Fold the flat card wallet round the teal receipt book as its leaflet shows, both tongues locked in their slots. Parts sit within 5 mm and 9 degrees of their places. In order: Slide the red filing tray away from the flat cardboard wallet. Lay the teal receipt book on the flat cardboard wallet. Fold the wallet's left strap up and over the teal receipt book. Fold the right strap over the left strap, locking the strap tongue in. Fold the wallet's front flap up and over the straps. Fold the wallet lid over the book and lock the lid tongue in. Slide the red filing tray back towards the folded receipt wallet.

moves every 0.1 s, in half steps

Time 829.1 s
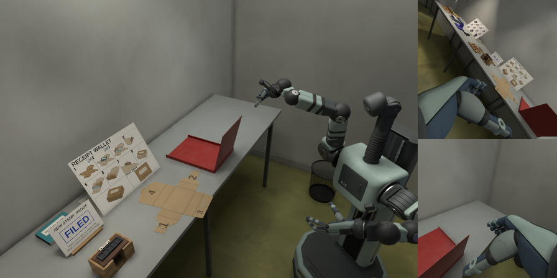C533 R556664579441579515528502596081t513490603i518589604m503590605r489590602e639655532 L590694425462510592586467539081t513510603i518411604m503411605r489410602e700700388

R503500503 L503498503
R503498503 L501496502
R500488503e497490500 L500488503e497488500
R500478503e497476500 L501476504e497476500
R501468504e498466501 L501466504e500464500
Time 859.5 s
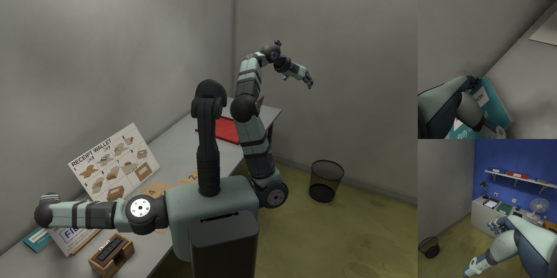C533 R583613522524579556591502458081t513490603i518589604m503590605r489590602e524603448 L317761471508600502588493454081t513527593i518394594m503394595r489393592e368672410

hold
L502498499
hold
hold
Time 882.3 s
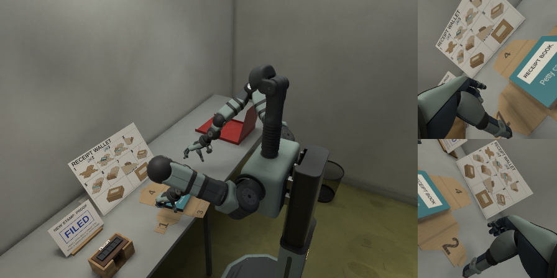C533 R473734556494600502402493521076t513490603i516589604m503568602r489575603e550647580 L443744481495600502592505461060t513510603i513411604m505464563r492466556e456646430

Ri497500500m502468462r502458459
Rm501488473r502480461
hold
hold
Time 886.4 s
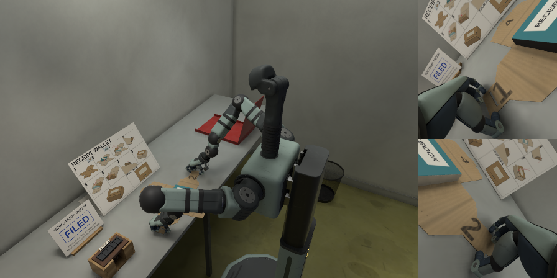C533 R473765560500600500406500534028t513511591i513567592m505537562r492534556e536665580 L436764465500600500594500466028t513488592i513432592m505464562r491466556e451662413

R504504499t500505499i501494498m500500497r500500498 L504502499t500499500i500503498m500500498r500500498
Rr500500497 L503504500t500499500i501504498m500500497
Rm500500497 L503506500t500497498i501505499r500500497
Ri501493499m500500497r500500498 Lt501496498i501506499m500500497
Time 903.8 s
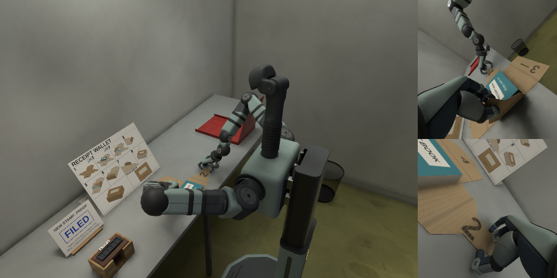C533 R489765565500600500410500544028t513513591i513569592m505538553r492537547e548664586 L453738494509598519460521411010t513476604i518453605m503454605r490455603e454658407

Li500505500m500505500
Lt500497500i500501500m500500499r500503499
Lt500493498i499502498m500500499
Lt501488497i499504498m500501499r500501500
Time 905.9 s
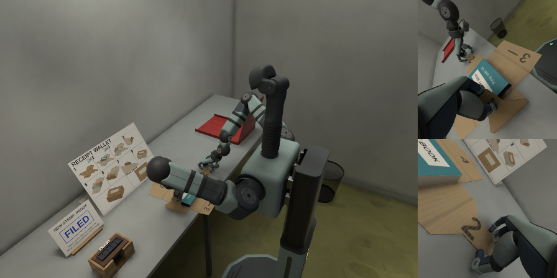C533 R489765565500600500410500544028t513513591i513569592m505538553r492537547e548664586 L455748499493598484459482411000t513469603i518459604m503458604r489457602e455649433

L497490490506498498500t499500500i500501500m500501500r500501500
L494490487506500498500t500501500i500499500m500499500r500499500
L494490487506500498500
L495490488506500498500t500501500i500498500m500498500r500498500
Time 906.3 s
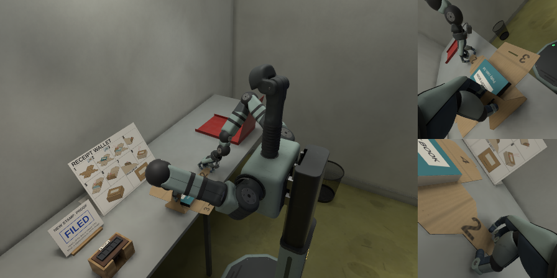C533 R489765565500600500410500544028t513513591i513569592m505538553r492537547e548664586 L454746497495599488459487410001t513471603i518458604m503457604r489456603e455649429

L497490487506500498500m500498500r500498500
L497490487506500498500t500505500i500495500m500495500r500495500
L494488487507500496500t500509501i500488501m500488501r501493499
L494482487512498495500t500512501i500485501m500486501r501490499e498512460
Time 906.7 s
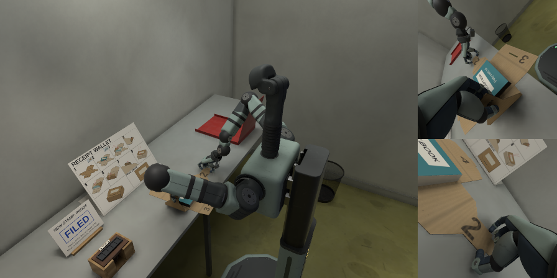C533 R489765565500600500410500544028t513513591i513569592m505538553r492537547e548664586 L453744495497600493459492409011t513475604i518452604m503451605r490451602e455649423

L496474485515496493500t500513501i500485501m500486501r500487500
L500464487524494491500t500512500i500486500m500487500r500485501
L501456489529490488500r500489500
L503454487534488487500t500503500r500493500
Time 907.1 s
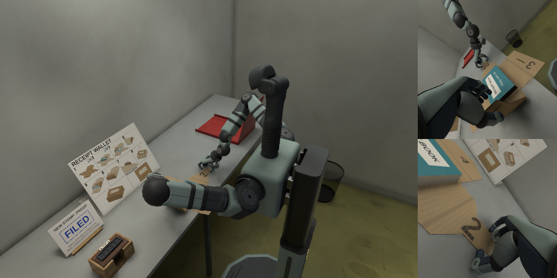C533 R489765565500600500410500544028t513513591i513569592m505538553r492537547e548664586 L452737493503600509463510407043t513490604i518434605m503434605r490435602e456652409

L499458483535488486500
L491474468535488489500t500499500
L481492453534486490500
L479504444531484490500t500499500
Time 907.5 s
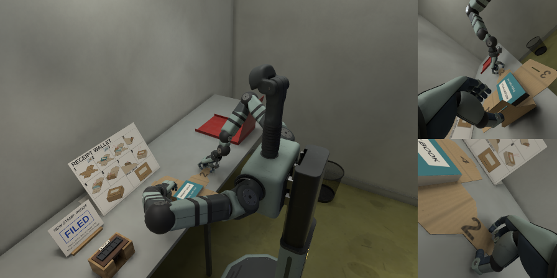C533 R489765565500600500410500544028t513513591i513569592m505538553r492537547e548664586 L450731487509593535474536410045t513490604i518432605m503433605r490432602e460662391

L478508445528486493500
L485506463519490495500
L493504480510496497500
L499500493
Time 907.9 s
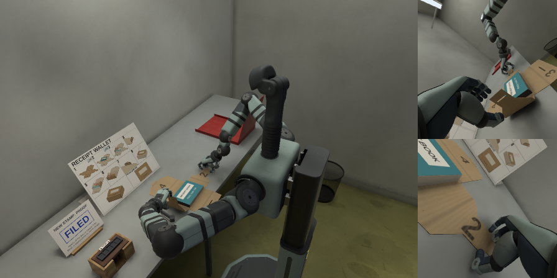C533 R489765565500600500410500544028t513513591i513569592m505538553r492537547e548664586 L447732479510587549483550415044t513489604i518432605m503433605r490432602e465671380

hold
hold
hold
L512528498510498499500
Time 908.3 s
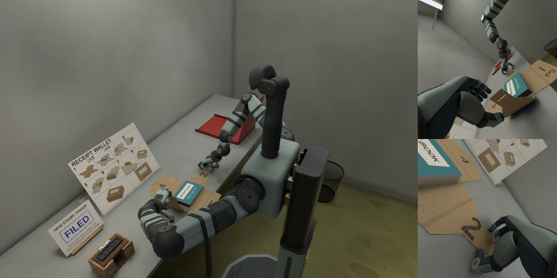C533 R489765565500600500410500544028t513513591i513569592m505538553r492537547e548664586 L447732479510586550483551416044t513489604i518432605m503433605r490432602e465671380

L520560499517498499500
L517578502515500496500
L512580508510500497500
L514568520510500499500
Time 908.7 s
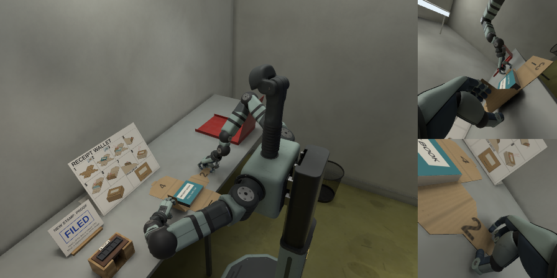C533 R489765565500600500410500544028t513513591i513569592m505538553r492537547e548664586 L450749480512580558485559421044t513489604i518432605m503433605r490432602e460678385

L521550532512500498500
L524526545512500498500
L528506552507500499500
L529492554500500500500e485508528
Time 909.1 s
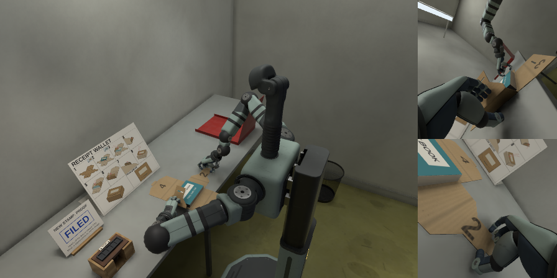C533 R489765565500600500410500544028t513513591i513569592m505538553r492537547e548664586 L455753490513576563485565425044t513489604i518433605m503433605r490432602e455685394

L527488551494500502500e485494528
L524486548487500503500e484482531
L523484543481500505500e487470534
L518492531478500505500e487470534
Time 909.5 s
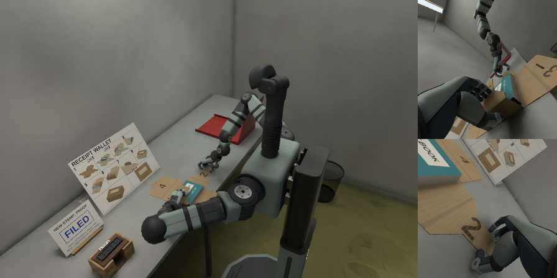C533 R489765565500600500410500544028t513513591i513569592m505538553r492537547e547664586 L459751500511583555483556419044t513489604i518433605m503433605r490432602e452681400

L514502523478500505500
L509504514484500503500m501500500
L505502509491500502500
Lm501500500
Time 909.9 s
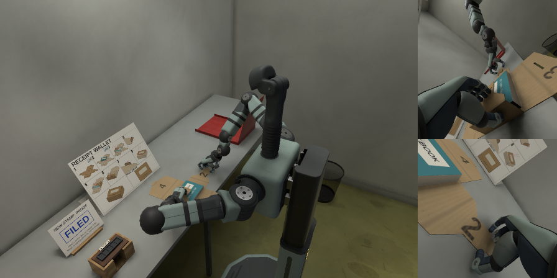C533 R489765565500600500410500544028t513513591i513569592m505538553r492537547e548664586 L461752502509588546483547414044t512490604i518433605m504432605r490432602e450677405

hold
hold
R502490499502500499500 L504500502
R500478497504500499500 Lt500499500m499500500
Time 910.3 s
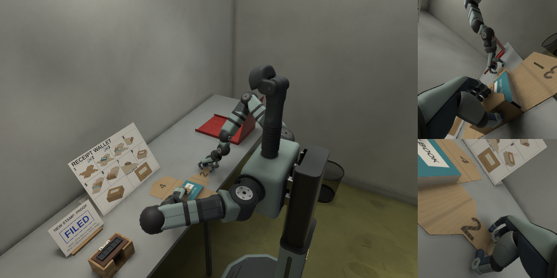C533 R489763565500600501411500545028t513513591i513569592m505538553r492537547e547664586 L461752503509588546483547414045t512490604i518433605m504432605r490432602e450677406

R497470497506498498500 L504500502
R498466494509498495500 L503500503
R497458490513498494500 L503500503
R494450484516498492500 L503502503t501498500
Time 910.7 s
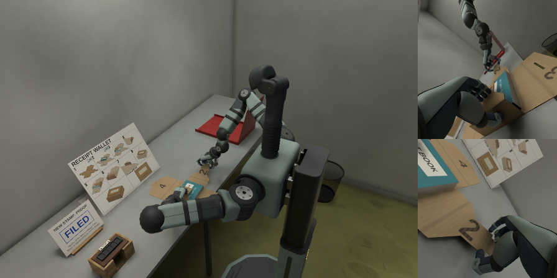C533 R488756564504600509410499544027t513513591i513569592m505538553r492537547e543657581 L461752503509588546482547414045t512490604i518433605m503432605r490432602e450677406

R490448479521500490500
R489448475522500489500
R488450473522500489500
R487454469522500489500
